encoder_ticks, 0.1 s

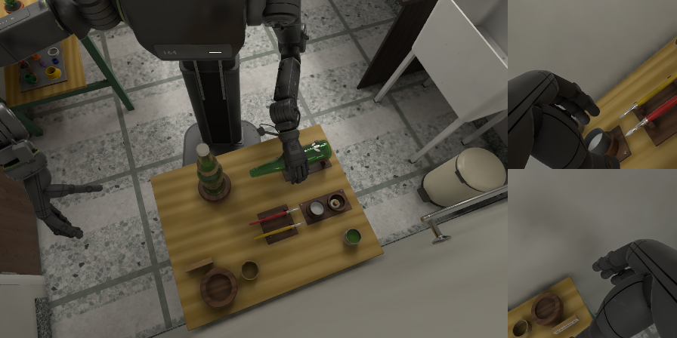R joints 80 64 -65 112 78 -65 99, 548 -189 422, 11 75 -65, 84 -42 -34, 81, tips 13 -10 103, 18 89 104, 3 90 105, -11 90 102, -24 88 86. L joints -35 16 -1 133 -20 -44 41, 373 270 121, 39 7 -92, -88 -27 -39, 43, tips 12 -12 105, 18 -67 106, 3 -67 105, -11 -68 102, -23 -70 92. Torso joints 819. Base. Camera 692 121 998, -36 3 -93, 3 100 2
2957,2772,1303,3326,2939,1312,3172,81,13,-10,103,18,89,104,3,90,105,-11,90,102,-24,88,86,1655,2230,2042,3557,1823,1546,2516,43,12,-12,105,18,-67,106,3,-67,105,-11,-68,102,-23,-70,92,819,0,0,2048

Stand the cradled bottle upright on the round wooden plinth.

2957,2772,1303,3326,2938,1312,3173,81,13,-10,103,18,89,104,3,90,105,-11,90,102,-24,88,86,1480,2184,2099,3635,1748,1658,2550,52,12,-7,105,18,-71,106,3,-71,105,-11,-71,102,-23,-73,92,819,0,0,2048
